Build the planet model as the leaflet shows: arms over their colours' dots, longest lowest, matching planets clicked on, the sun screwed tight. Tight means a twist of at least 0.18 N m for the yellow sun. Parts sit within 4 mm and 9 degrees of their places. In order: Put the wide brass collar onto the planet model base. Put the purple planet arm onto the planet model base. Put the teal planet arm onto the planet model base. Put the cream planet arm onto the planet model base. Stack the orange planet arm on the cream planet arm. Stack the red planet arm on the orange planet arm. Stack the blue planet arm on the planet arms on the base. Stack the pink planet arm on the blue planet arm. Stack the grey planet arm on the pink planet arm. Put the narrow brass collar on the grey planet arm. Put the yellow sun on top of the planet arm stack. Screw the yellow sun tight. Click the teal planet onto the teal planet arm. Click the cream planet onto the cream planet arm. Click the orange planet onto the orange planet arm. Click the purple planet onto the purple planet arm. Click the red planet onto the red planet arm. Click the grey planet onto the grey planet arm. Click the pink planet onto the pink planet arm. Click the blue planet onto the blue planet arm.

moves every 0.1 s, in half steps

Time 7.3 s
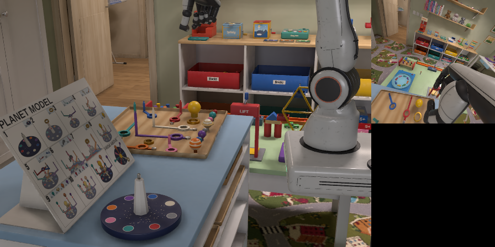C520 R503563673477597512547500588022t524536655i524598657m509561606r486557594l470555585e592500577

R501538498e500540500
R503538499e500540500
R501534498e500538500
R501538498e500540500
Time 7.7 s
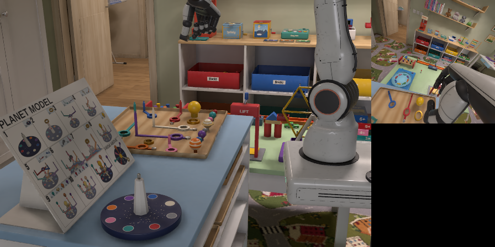C520 R503571673477597512547500588022t524536655i524598657m509561606r486557594l470555585e592509577

R500536500e500540500
R502530501e500540500
R503518499e500532500
hold
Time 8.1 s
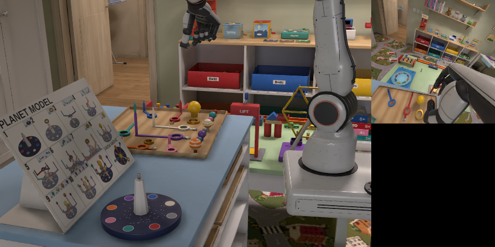C520 R503577673477597512547500588022t524536655i524598657m509561606r486557594l470555585e592517577

hold
hold
hold
R500502500
R500506500497500501500t500497500i500503500
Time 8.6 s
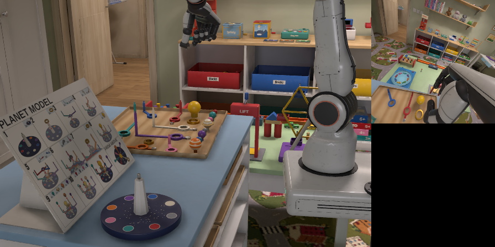C520 R503577673477597512547500588022t524536655i524598657m509561606r486557594l470555585e592517577

R498526499496504499500t499495502i499505502
R495550497491510499500
R492576494487514498500
R490588493482516498500
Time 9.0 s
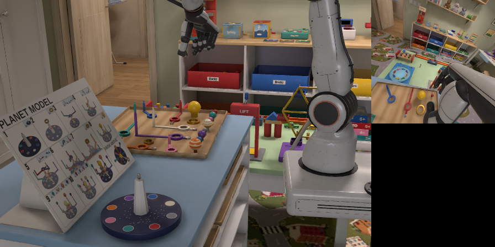C520 R502588672479597507552505585029t523531657i523602659m509561606r486557594l470555585e588518580

R490592493482516498500
R492594494481516499500
R493594493483518500500
R492594494483518500500
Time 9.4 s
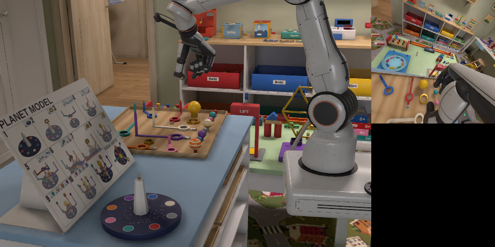C520 R499609670480598496563516576030t523531657i523602659m509561606r486557594l470555585e578521587

R490592493483518500500
R492590494482518502500
R495588494483518503500
R495582494485516504500
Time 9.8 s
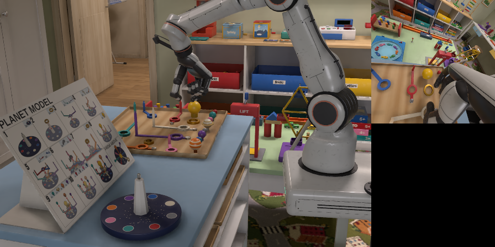C520 R497629668478597486573526563030t523531657i523602659m509561606r486557594l470555585e569526594

R496564495488512504500
R498542496493508503500
R501518498496504502500
hold
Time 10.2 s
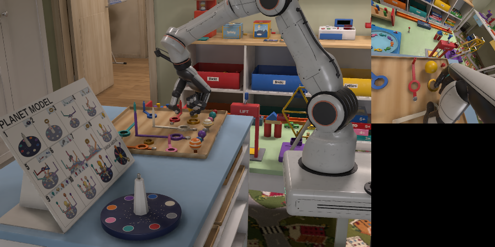C520 R496640667475595481577531556030t523531657i523602659m509561606r486557594l470555585e565529598

R503496499
hold
hold
R501502498
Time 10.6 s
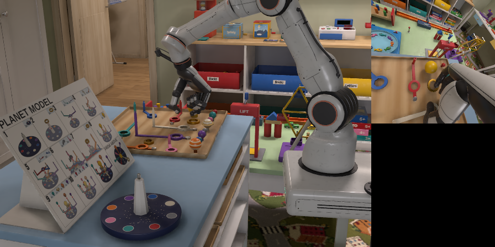C520 R496640667475595481576532556030t523531657i523602659m509561606r486557594l470555585e565529598

R504516498
R504532498
R499532494
R492522490
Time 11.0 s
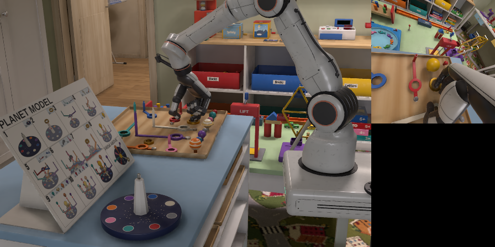C520 R496645667475595482576531556030t523531657i523603658m509561606r486557594l470555585e564530599

R486510485
R478510480
R473508476i500499501
R473508476
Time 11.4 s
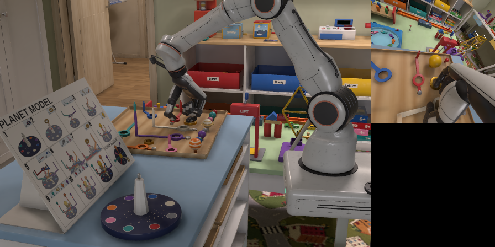C520 R492645664476595483577530557030t523531657i523604659m509561606r486557594l470555585e561531599

R474508477
R474506477
R482498483
R494488491498502503500i500497500
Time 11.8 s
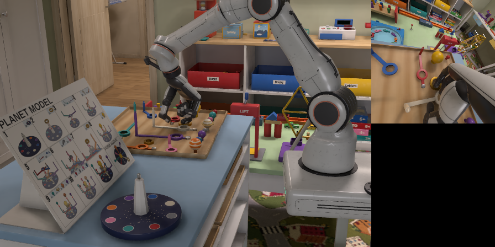C520 R487645660476596483577530557030t523531657i523604659m509561606r486557594l470555585e559533598

R506482499507512500500
R515480506517522497500i500499500
R520488509523532491500i500501500
R524496511528540488500
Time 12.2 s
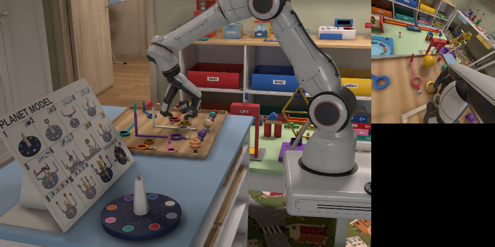C520 R490642662477597497586522547029t523531657i523602659m509561606r486557594l470555585e559532596

R524504511530544484500
R521504512529542483500
R515504510521536483500
R512502508515526486500
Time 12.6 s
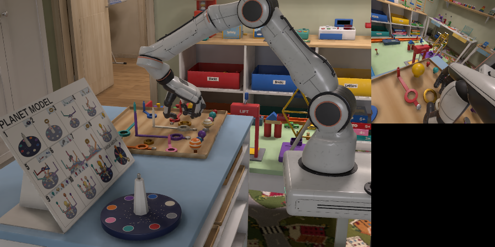C520 R495643666491597521598504521030t523531657i523602659m509561606r486557594l470555585e551537597

R508502506508514491500
hold
hold
R501498498
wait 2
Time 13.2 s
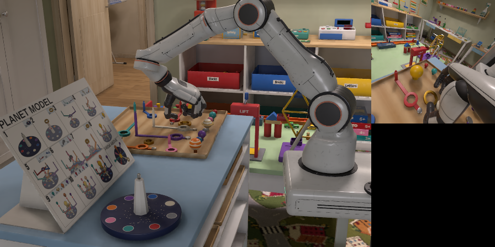C520 R496643667496597525599500515030t523531657i523602659m509561606r486557594l470555585e549540598

R503516499500504500500
R504532498500510500500
R503534499
R503524499
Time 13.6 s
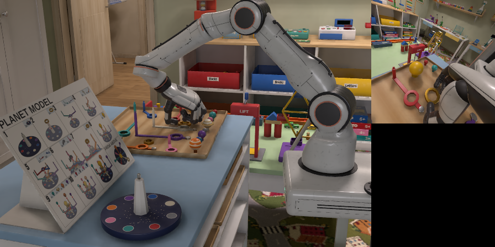C520 R496649667498597526599500510030t523531657i523602659m509561606r486557594l470555585e547542599

R503514499
R501508498499500502500
Rt500500501
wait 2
Rt501505498i501495498
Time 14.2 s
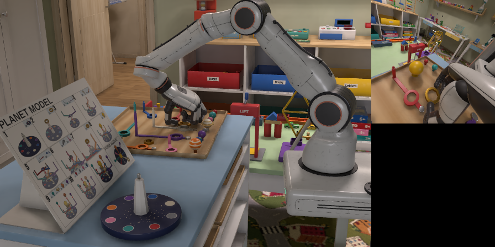C520 R496649667497597526599500510030t523531657i523603658m509561606r486557594l470555585e546543599

hold
R503506499
Rt500501499i500499499m500500499r499500499
Rt500506498i500494498m500500496r499500496l500501497
Rt500511497i501490497m500499495r500500496l501500496
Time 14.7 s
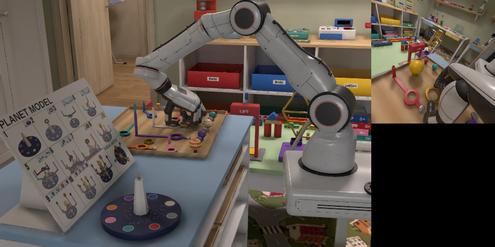C520 R496650667497597525599501510025t524534654i524599656m509562604r486557593l470556584e546543599

R503494499t501512497i502489497m500500495r500500496l501501496
R503480499t501513497i502488497m500500495r500500496l501501496
R501464496m501500495r500500496
R501454488500498500500t501513496m501500496r500501496l500501497
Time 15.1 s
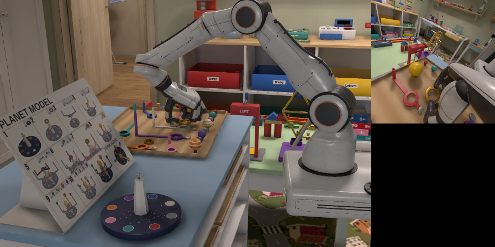C520 R496646667497597525599501510023t523534655i524597656m509561597r486557587l470557578e548541599

R496456463500492500500m500500496r500501496l500501497
R493468429500484500500m500500496r500501496l500501497
R487480406501480498500m500500496r500501496l500501497
R485482395501478498500
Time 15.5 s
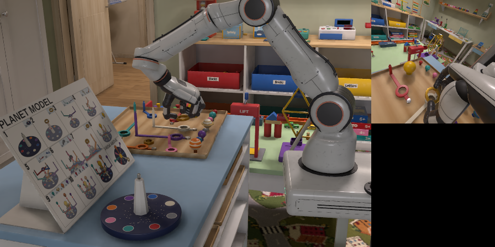C520 R494639653494597525598501521023t523535655i524597656m509561592r486558582l469558575e552535590

R486482393500476500500m500502498r499502498l500501498
R488480394500476500500
R488480394498478499500
R487482396498478499500t502513496m500501499r500502499
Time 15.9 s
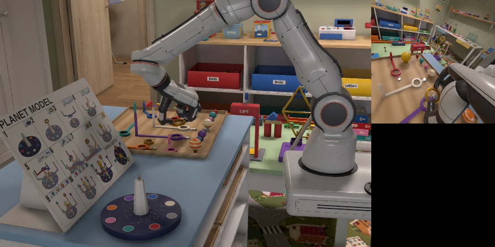C520 R490636630490596525593500538024t523535655i524597656m509563590r486559580l469559573e558529579

R488482394497478501500
R488482394497478501500
R487482396497476501500
R485482398498476499500
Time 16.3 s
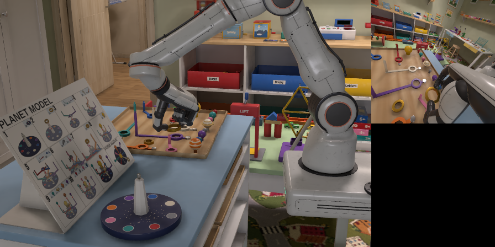C520 R487632607486596522584500554025t524535655i524597656m509564589r486561580l469559573e563526570

R487482396498476499500
R487482396497478501500
R485480398497478501500
R485480398497476501500
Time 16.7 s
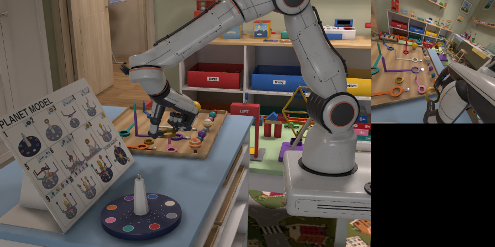C520 R483628583482596520574499568025t524535655i524597656m509564589r486561580l469559573e565525562

R487482396497476501500
R487482399497478501500
R485482398497476501500
R485482395497476501500
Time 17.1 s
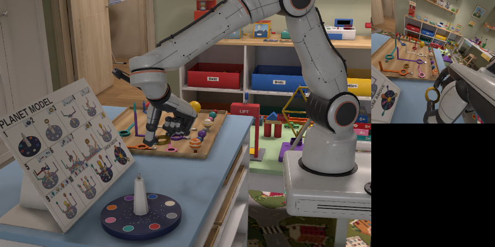C520 R480624560479597516560500580025t524535655i524597656m509564589r486561580l469559573e566525555

R485482395497476501500
R485482398497476501500
R485482398499476502500
R486484400499476502500
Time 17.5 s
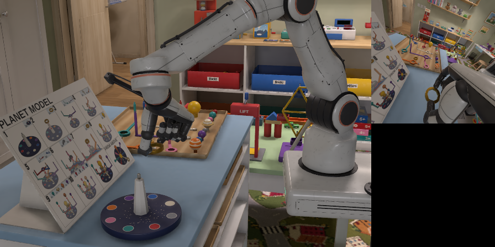C520 R476621537477597512545499589025t524535655i524597656m509564589r486561580l469559573e564528547

R484482399497476501500
R484480397497476501500
R484482399497476501500
R485484405497478501500
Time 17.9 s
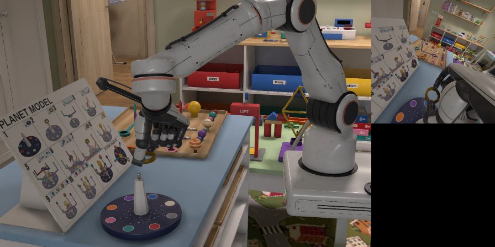C520 R472617514476597508528499596025t524535655i524597656m509564589r486561580l469559573e562533537

R488492419499480502500
R491510446499486502500
R494518474496492502500
hold
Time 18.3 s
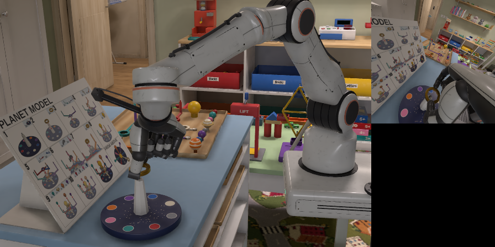C520 R470618500475597505518499598025t524535655i524597656m509564589r486561580l469559573e560537531

hold
hold
hold
hold
hold
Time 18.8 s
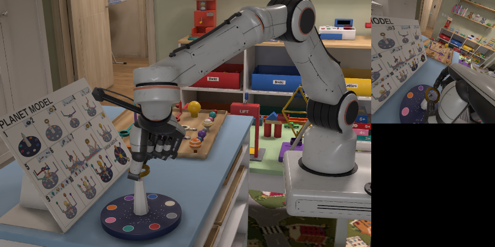C520 R470618500474597504518501598025t524535655i524597656m509564589r486561580l469559573e560537531

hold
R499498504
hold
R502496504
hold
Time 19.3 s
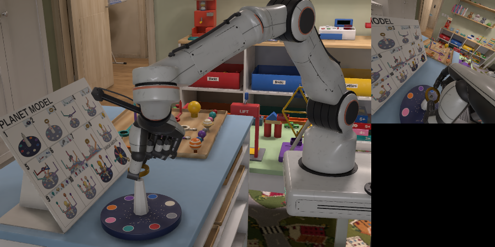C520 R470618501475597504518501598025t524535655i524597656m509564589r486561580l469559573e560537532

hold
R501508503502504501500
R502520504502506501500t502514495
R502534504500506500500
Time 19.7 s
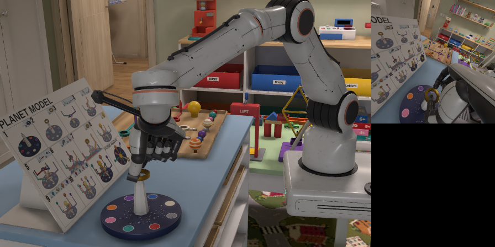C520 R470621501474596506520500598014t525542653i525590654m509564589r486561580l469559573e559538531

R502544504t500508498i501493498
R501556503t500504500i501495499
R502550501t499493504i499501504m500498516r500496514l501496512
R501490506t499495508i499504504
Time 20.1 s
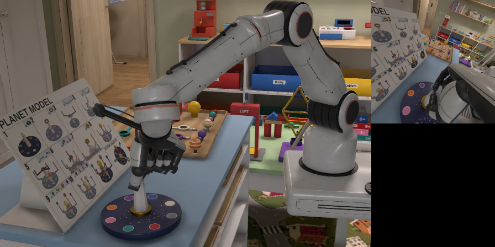C520 R470627500473596505521501598003t526550645i526587654m509563593r486559583l469558575e558539530

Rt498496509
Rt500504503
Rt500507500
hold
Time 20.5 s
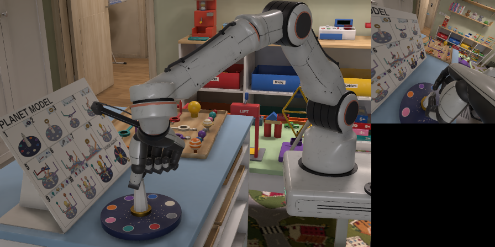C520 R469626501474597506522500598007t524547655i525590657m509562605r486557594l469555584e558539530

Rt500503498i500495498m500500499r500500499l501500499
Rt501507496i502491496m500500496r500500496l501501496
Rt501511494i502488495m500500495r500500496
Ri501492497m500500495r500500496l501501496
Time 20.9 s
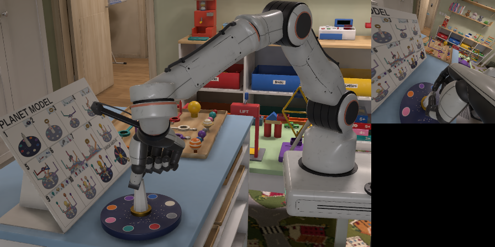C520 R469626501474597506522500598003t525549655i526585655m509562602r486557591l470556582e558539530

R502492504t500507497i500496498m500500499r500500499l501500499
R503480502t500501499i500499499m500500502r500500502l500500502
R503462502t500499500i500501500m500500503
R504440505t500498500i500503500l500500502
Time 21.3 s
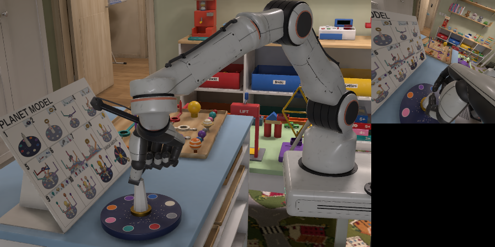C520 R470622501474596506522500598002t525549654i526584654m509562601r486557591l470556582e559538531

R504440519500498500500t500491500i499508501m500500503r500500502l500499501
R509460554500492500500t499486501i498513501l500499502
R515486588500488500500t498485503i497515504m499500502r500500502
R518504605500486500500m499500502
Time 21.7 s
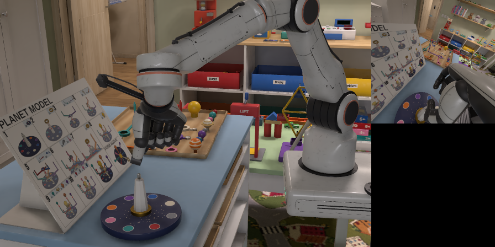C520 R471614511474597504516501599023t524535656i524598656m509562604r486557593l470555584e565531539

R517516609502484501500
R516520611502484501500
R516520608500486500500
R517520609503486499500
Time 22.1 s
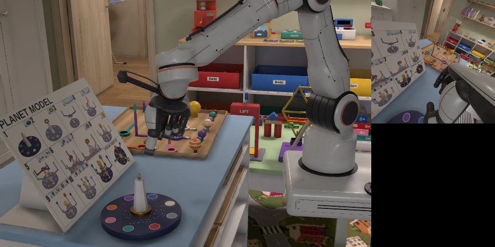C520 R474618535473596500504501600030t522531658i523602659m508562606r486557594l470555584e576522553

R517520609503486499500
R517520609502486501500
R517522609502486501500
R517520606503486499500
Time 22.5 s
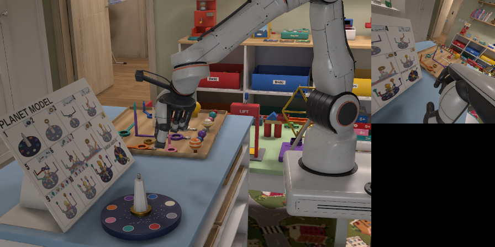C520 R477623555474596497493501600030t522531658i523602659m508562606r486557594l470555584e587518563

R516520608503484499500
R516520608502486501500
R517522609503486502500
R516522611503486502500
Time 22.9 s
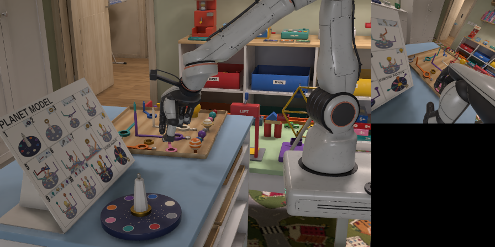C520 R481629581475597494479501598030t522531658i523602659m508562606r486557594l470555584e597516569

R516522608502486501500
R516520608502486501500
R516520611503486502500
R516522611503486502500
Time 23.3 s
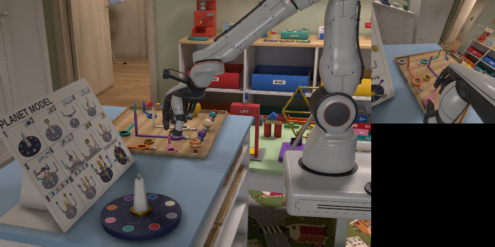C520 R484634604476596490467502594030t522531658i523602659m508562606r486557594l470555584e601516570

R517522606504486501500
R517520606504488501500
R515518598503490502500
R513514577503492502500
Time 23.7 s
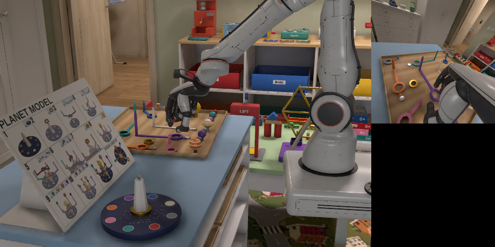C520 R487638624477597488458501591030t522531658i523602659m508562606r486557594l470555584e596516573

R508506552503494502500
R503500527
hold
hold
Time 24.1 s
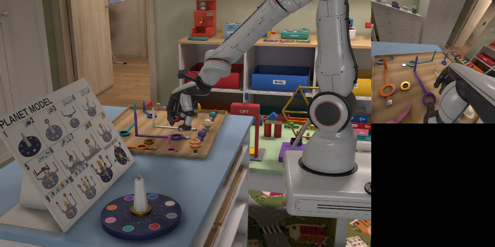C520 R489641633476596487454500589030t522531658i523602659m508562606r486557594l470555584e594517575

hold
hold
hold
hold
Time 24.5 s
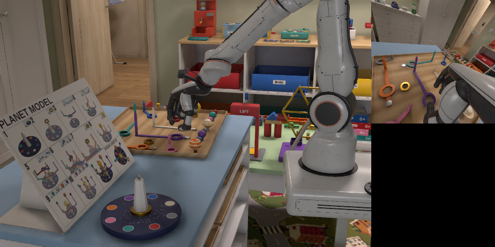C520 R489640633476596488454500589030t522531658i523602659m508562606r486557594l470555584e594517574

hold
R501500498
R501500496
hold
hold
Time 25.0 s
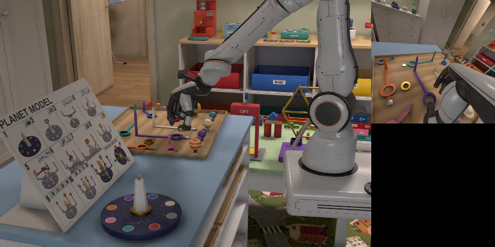C520 R489640632476596488454500589030t522531658i523602659m508562606r486557594l470555584e595516574

hold
R499516502
R499534502
R500536500
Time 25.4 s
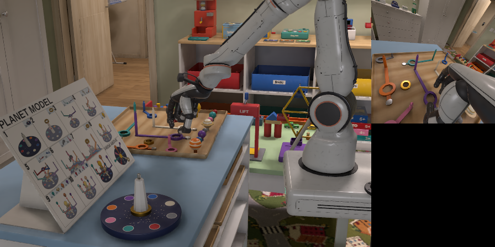C520 R488643633476596488454500589030t522531658i523602659m508562606r486557594l470555584e592517576

R501528498
R501524498
R501520498
R501510498
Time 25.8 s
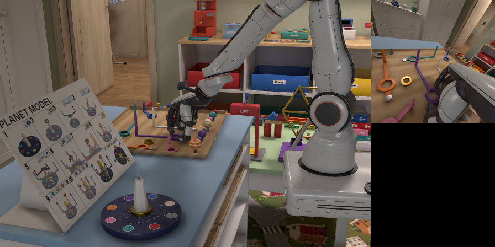C520 R488650632476596488454500589030t522531657i523602659m508562606r486557594l470555584e588518578

R503506499t499500501
Rt499499501i500500501
hold
Rt500499501
Ri500501501
Rt500499502
Ri499501501
Rt500503499i500498498
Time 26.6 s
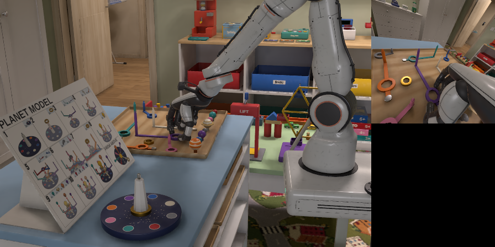C520 R488650632476596488454500589030t523531657i523602659m508562606r486557594l470555584e588518578

Rt501505498i501496498
Ri501496498
Ri500496499
Rt499500501m500500499
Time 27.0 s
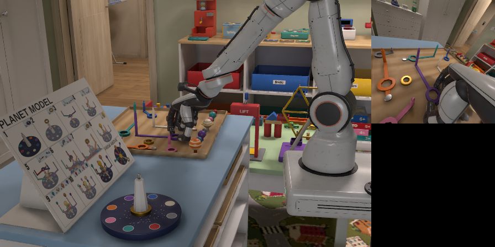C520 R488650632476596488454500589025t524534655i524599656m508562606r486557594l470555584e588518578

Rt500504500i501493498m500500496r500501497l501501497
Rt500509498i502490496m500499495r500500496l501501496
Rt500511498i502489496m501500495r500500496
R500498500t501513496i502488496m501500495r500500496l501501496
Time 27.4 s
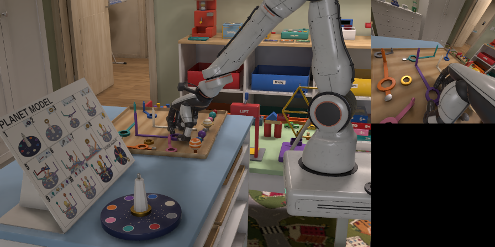C520 R488650632476596488454500589023t524534655i524597656m509561600r486557590l470556581e588518578

R500486500m500500496r500500496
R500472500m500500496r500501496l500501497
R502456501m500500496r500501496l500501497
R502444501m500500496r500501496l500501497
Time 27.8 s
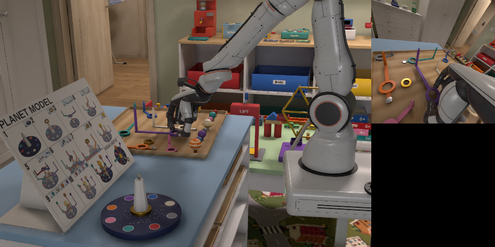C520 R488645632476596488455500589023t524535655i524597656m509561595r486558585l470558576e591517576

R502430497501500498500m500500496r499501496l500501497
R500408490501502498500
R495410465498506499500m500502497r499502498l500501498
R492430431498510499500
